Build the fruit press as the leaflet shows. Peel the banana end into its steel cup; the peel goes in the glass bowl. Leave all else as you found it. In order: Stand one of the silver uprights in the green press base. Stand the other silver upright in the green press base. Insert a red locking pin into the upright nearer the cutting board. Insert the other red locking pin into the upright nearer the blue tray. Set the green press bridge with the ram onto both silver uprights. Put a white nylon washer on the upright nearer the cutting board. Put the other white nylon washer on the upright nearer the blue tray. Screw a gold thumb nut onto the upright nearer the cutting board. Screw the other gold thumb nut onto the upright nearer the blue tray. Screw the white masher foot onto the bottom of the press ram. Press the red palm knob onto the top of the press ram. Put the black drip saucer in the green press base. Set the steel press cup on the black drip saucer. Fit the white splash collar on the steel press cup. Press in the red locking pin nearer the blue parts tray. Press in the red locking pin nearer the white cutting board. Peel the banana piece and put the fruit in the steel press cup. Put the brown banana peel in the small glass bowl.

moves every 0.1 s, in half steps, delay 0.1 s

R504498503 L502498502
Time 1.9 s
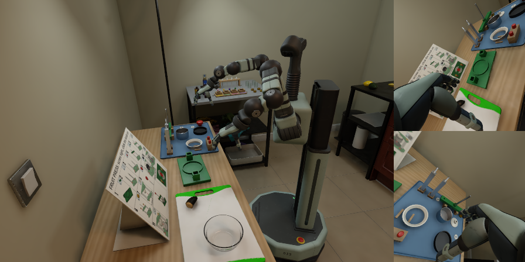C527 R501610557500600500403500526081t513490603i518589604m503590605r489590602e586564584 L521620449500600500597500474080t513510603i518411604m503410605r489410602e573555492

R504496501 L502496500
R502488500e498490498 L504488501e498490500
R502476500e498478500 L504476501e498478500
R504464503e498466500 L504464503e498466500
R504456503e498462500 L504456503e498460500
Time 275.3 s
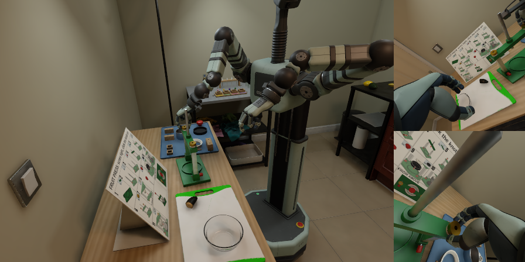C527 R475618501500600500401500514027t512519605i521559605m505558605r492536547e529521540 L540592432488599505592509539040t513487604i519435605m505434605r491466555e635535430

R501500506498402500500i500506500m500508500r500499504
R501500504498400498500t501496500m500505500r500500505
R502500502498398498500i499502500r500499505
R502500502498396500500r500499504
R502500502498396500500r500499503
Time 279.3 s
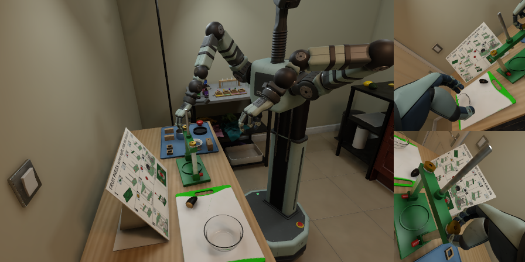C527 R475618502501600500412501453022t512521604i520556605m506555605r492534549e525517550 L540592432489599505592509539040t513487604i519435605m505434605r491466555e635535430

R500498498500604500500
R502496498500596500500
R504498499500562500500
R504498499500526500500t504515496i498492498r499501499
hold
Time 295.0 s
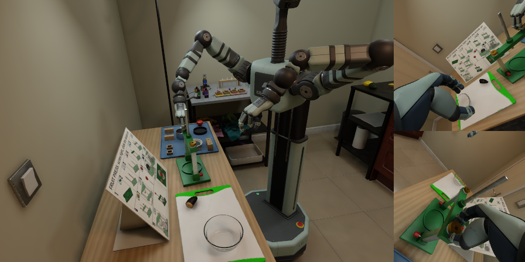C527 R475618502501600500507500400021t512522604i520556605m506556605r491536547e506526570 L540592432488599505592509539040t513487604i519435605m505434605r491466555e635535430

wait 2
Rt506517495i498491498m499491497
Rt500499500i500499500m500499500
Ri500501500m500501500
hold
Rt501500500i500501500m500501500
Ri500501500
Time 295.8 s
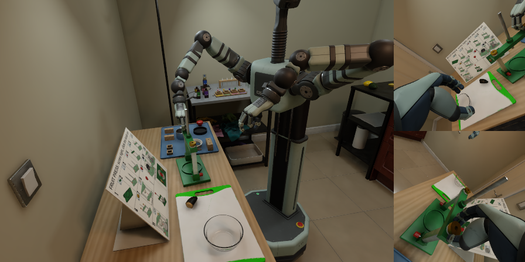C527 R475618502501600500507500400027t511519604i521558606m506558606r491536547e506526570 L540592432488599505592509539040t513487604i519435605m505434605r491466555e635535430

Rt501496500i500505500m500505500
Rt501492499i499509499m500509499r500499504
Rt501493500i499508500
Rt500496500i499504500m500504500r500500505
Rr501499505
Rt500501500i500499500m500499500
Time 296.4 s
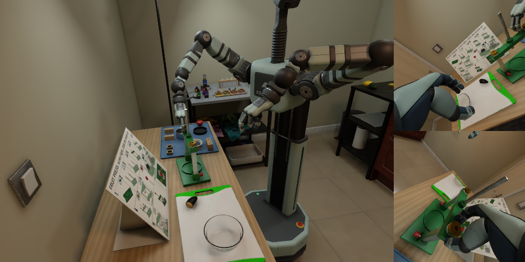C527 R475618502501600500507500400042t512512604i520567605m506566605r492534553e506526570 L540592432488599505592509539040t513487604i519435605m505434605r491466555e635535430

Rr500499503
hold
R500490502r500500501
R500474502
R500450502
R501430504
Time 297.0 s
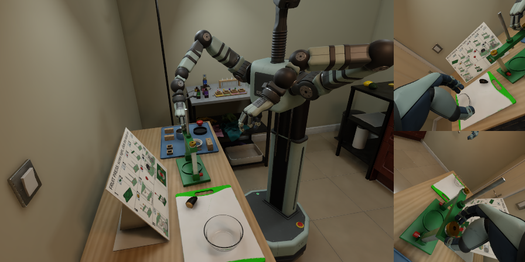C527 R475615502501600500507500400040t512513604i520566605m506566605r492534555e508524571 L540592432489599505592509539040t513487604i519435605m505434605r491466555e635535430

R503412509500506500500
R502398514498512498500
R501390520498516498500
R501390522498518500500
R500392526498520500500
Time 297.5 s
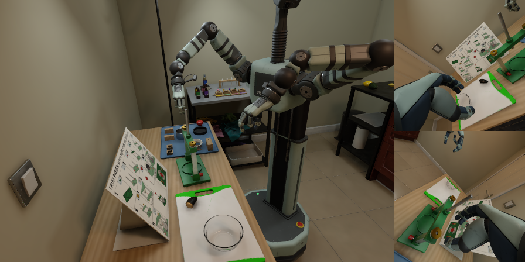C527 R475587505501600499496499400040t512513604i520566605m506566605r492534555e518514580 L540592432488599505592509539040t513487604i519435605m505434605r491466555e635535430

R501394531496524497500
R501392536496530497500
R502394543496536499500e549478548
R500422538496536499500e518502566
R502462537496532497500e482526576
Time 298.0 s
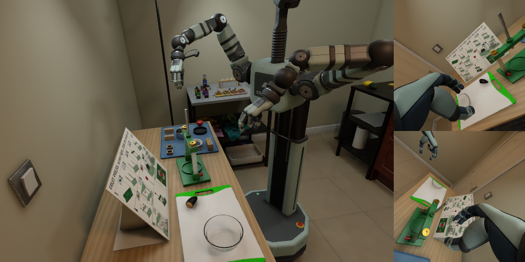C527 R475563513502600495472496404040t512513604i520566605m506566605r492534555e530508594 L540592432488599505592509539040t513487604i519435605m505434605r491466555e635535430

R501498535496526497500e470534566
R499510536498526500500e474532553
R499512534498528500500e479530543
R504536539498532500500e479534545
R507572546496538499500e476544551
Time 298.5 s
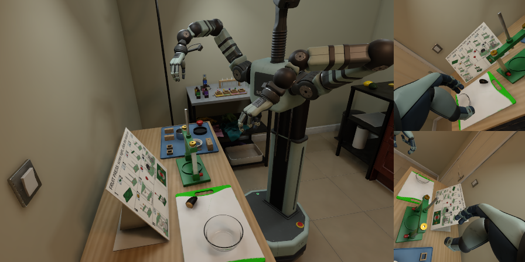C527 R475562521502600491449493414040t512513604i520566605m506566605r492534555e523517609 L539592432489599505592509539040t513487604i519435605m505434605r491466555e635535430

R506598543496536497500e465556545
R503608535498528498500e450568535
R500600524498520500500e448568524
R501586518498516500500e455562517
R504554511500510500500e472540510
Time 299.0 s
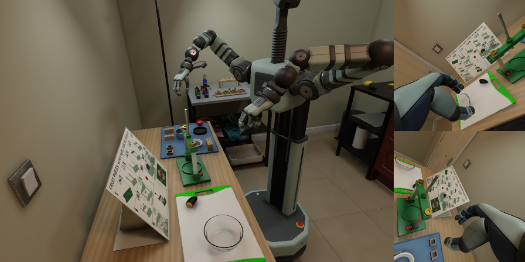C527 R475587530500599488428492431040t512513604i520566605m506566605r492534555e512533618 L539592432489599505592509539040t513487604i519435605m505434605r491466555e635535430

R505520505
hold
hold
hold
hold
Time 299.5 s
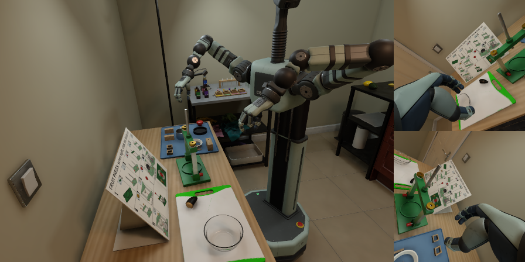C527 R475592531500599488426492433040t512513604i520566605m506566605r492534555e511535619 L540592432488599505592509539040t513487604i519435605m505434605r491466555e635535430

Li501499500
Lt499504501i499494501m500506498
Lt500512501i497486501m499521485
Lt500519500i495481499m499528468
Lt500519498i494483497m500521463
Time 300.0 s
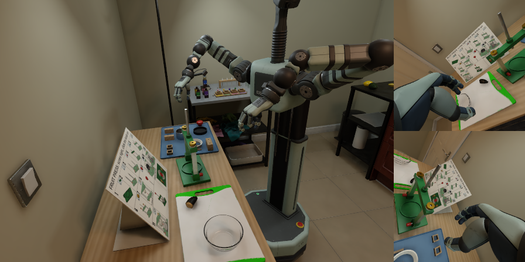C527 R475592531500599488426492433040t512513604i520566605m506566605r492534555e511535619 L540592432489599505592509539045t512495605i518425607m505449596r491466555e635535430

Lm501507476
Lm501502490
Lm500500495
hold
B500498497
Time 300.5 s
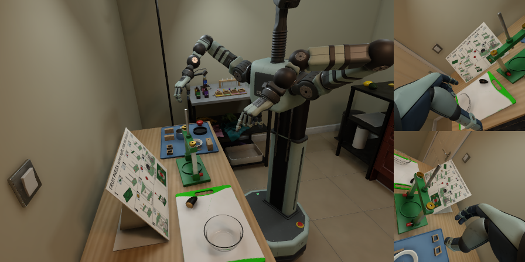C527 R475592531500599488426492433040t512513604i520566605m506566605r492534555e511535619 L540592432489599505592509539060t512510603i513411604m505463564r491466555e635535430

B499491487
B497480471
B494468454
B492459441
B491453433
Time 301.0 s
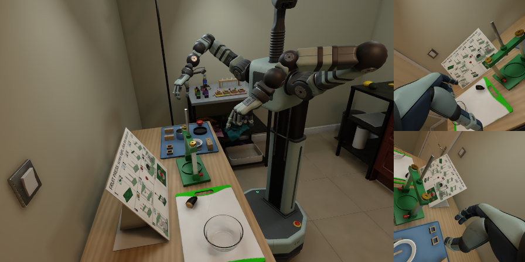C527 R470592557499599489419492442040t512513604i520566605m506566605r492534555e516536641 L522592451489599507596509527060t512510603i513411604m505463563r491466555e616534439

B490451430
B490453432
B491458437
B493466449
B496476464
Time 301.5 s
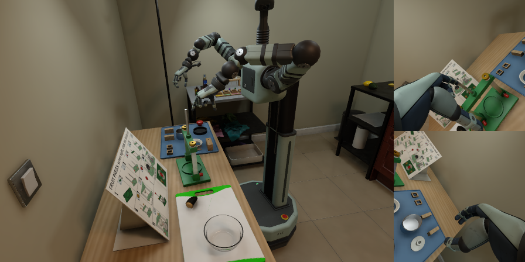C527 R468592608496599488408492461040t512513604i520566605m506566605r492534555e533535681 L497591494491599508599509506060t512510603i513411604m505463563r491466555e585535461

B498488482
B501493489
B503488482
B506476465
B507465449
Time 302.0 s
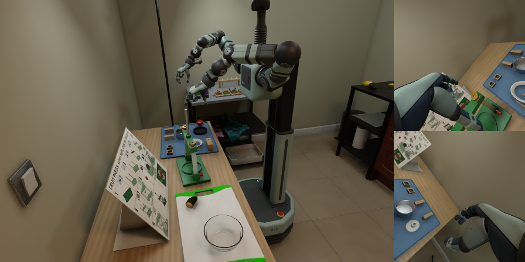C527 R470591622495599490405492468040t512513604i520566605m506566605r492534555e539535693 L489592506491599510600509498060t512511603i513411604m505463563r491466555e573535470

B508456437
B509451430
B509451429
B509455434
B507461442
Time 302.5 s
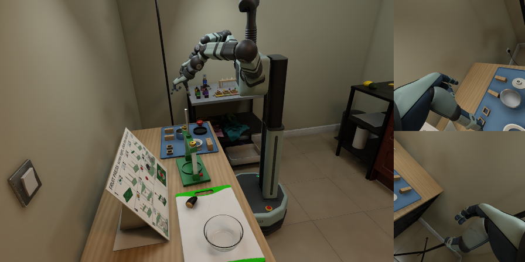C527 R475592677493599490401492492040t512513604i520566605m506566605r492534555e560535726 L466592560494599510596508475060t512511603i513411604m505463563r491466555e539535502

B506470455
B504481471
B502491487
B504493488
B510487476
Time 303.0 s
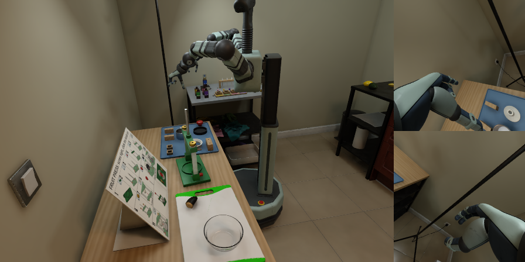C527 R484592701492599492400492504040t512513604i520566605m506566605r492534555e570535738 L460592586495599511593509463060t512511603i513411604m505463563r491466555e527535517

B517477458
B522468444
B526461434
B527458429
B527458430
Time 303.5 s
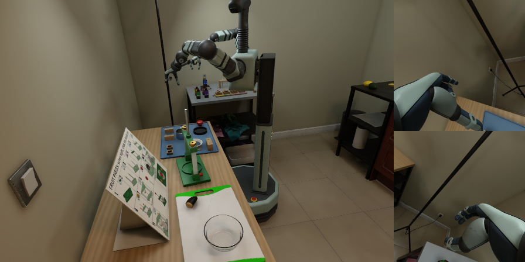C527 R492592735491599493403492521040t512513604i520566605m506566605r492534555e588536758 L449592625497599512585508447060t512511603i513411604m505463563r491466555e500534551

B524462436
B521468445
B515477459
B509486475
hold
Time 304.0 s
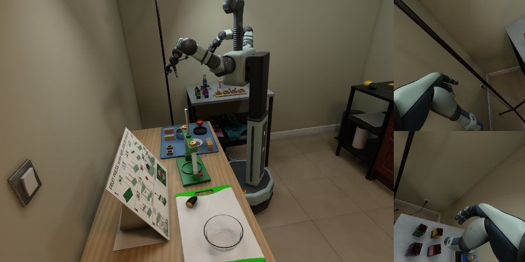C527 R511592770489599495409492540040t512513604i520566605m506566605r492534555e607535772 L447592671500599512573509432060t512511603i513411604m505463563r491466555e484535583

R500496490
hold
hold
hold
hold
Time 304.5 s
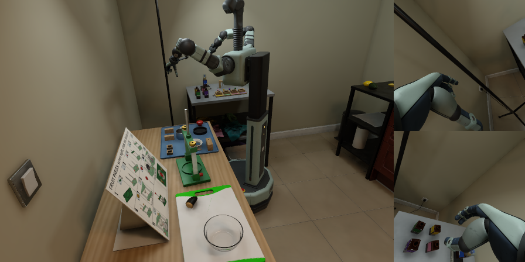C527 R511591769489599496409492541040t512513604i520566605m506566605r492534555e606535772 L447592671500599513572509431060t512511603i513411604m505463563r491466555e484535583

hold
hold
hold
hold
L502520472496520487500t500499500i500505501e489540478
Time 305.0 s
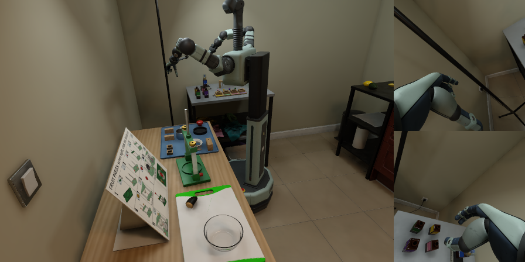C527 R512592770489599495409492541040t512513604i520566605m506566605r492534555e606535772 L447592672500599512572509431060t512511603i513411604m505463563r491466555e484535583

L506542446491540476500t500496501i500510501e482578457
L505556428491550468500t500493501i500512501e482584459
L506558422489552468500t500490501i500512501e489552480
L508558422487556466500t500489500i500511500e488524500
L511558427487556466500t500489500i500511500
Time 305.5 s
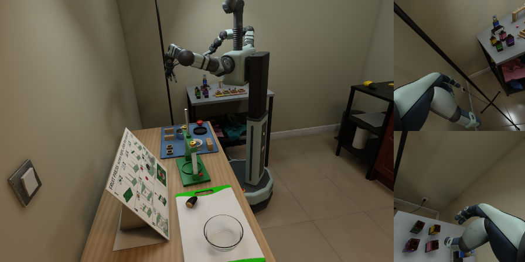C527 R511592770489599495409492541040t512513604i520566605m506566605r492534555e606535772 L449604656526597500542489410044t513502605i513426605m505463563r491466555e480550576

L513558431487556468500t500489500i500505500
L513560431487556468500t500489500i500505500
L511562429487554466500t500496500i500505500
L511562427489554466500t501487499i501516498m500500498r500500499
L511562427489556466500t500501500i500501500m501500500r500500501
